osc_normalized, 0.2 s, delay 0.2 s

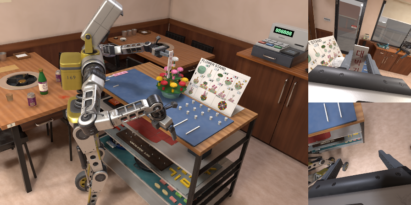R 364 -487 218, 37 21 -91, 49 -87 0, 110. L 576 205 340, 55 -83 1, -83 -55 1, 39. Base. Camera 9 -1493 1000, 24 83 -51, 97 -23 7

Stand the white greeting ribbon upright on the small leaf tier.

[0.000, 0.000, 0.000, 0.000, 0.000, 0.000, -1.00, -0.001, -0.002, -0.012, 0.000, 0.000, 0.000, 0.47, 0.000, 0.000, 0.000]
